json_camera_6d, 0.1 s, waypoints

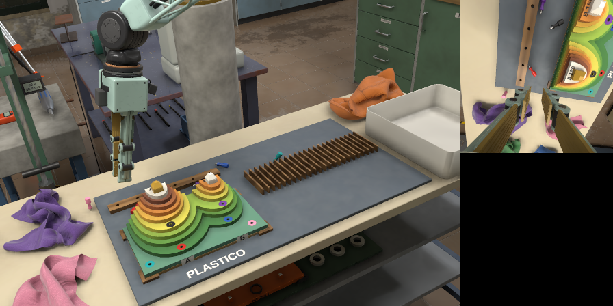R -267 42 1133, -9 93 35, 51 34 -79, 28. Camera 751, -9 -85 -52
{"arm": {"position": [-0.267, 0.042, 1.133], "rotation": [0.858, -0.104, 0.503, 0.506, 0.343, -0.792], "gripper": 0.028}}

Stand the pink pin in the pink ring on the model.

{"arm": {"position": [-0.319, 0.066, 1.186], "rotation": [0.796, 0.066, 0.602, 0.549, 0.341, -0.763], "gripper": 0.028}}
